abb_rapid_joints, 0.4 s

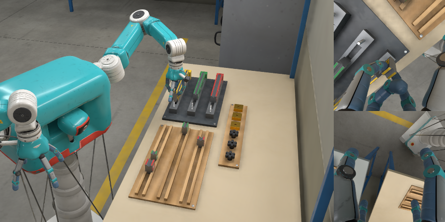R joints 115 81 -76 109 123 -104 -34, 375 -294 1145, 0 -1 -100, 0 100 -1, 126, tips 0 -73 123, 72 0 123, 0 72 123, -72 0 123. L joints 90 130 -83 135 -70 85 -41, 241 471 990, 1 -1 -100, 44 -90 2, 72, tips 0 102 102, 14 0 125, 0 17 79, -13 0 125. Torso joints 386. Base. Camera 1140 -657 1871, -53 63 -56, 77 64 0
T_ROB_R: MoveAbsJ [114.6,81.1,-75.8,108.6,122.8,-104.5,-33.8], vmax, fine, tool0;
T_ROB_R: g_MoveTo 126.1;
T_ROB_R: Set_thumb [0.0,-72.6,123.2];
T_ROB_R: Set_index [72.4,0.0,123.3];
T_ROB_R: Set_middle [0.0,72.4,123.3];
T_ROB_R: Set_ring [-72.4,0.0,123.3];
T_ROB_L: MoveAbsJ [89.9,129.6,-83.4,135.1,-70.2,84.5,-40.7], vmax, fine, tool0;
T_ROB_L: g_MoveTo 71.6;
T_ROB_L: Set_thumb [0.0,102.1,102.3];
T_ROB_L: Set_index [13.8,0.0,125.4];
T_ROB_L: Set_middle [0.0,17.1,79.1];
T_ROB_L: Set_ring [-13.0,0.0,125.3];
Set_torso [385.6];
Set_base [0.0,0.0,0.0];

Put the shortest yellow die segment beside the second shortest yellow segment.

T_ROB_R: MoveAbsJ [114.6,81.2,-75.9,108.6,122.7,-104.4,-33.9], vmax, fine, tool0;
T_ROB_L: MoveAbsJ [87.9,137.5,-90.8,133.9,-74.6,80.8,-51.7], vmax, fine, tool0;
T_ROB_L: Set_thumb [0.0,102.5,101.8];
T_ROB_L: Set_index [2.2,0.0,120.0];
T_ROB_L: Set_middle [0.0,16.8,78.7];
T_ROB_L: Set_ring [-1.6,0.0,119.8];
Set_base [0.0,0.1,0.0];
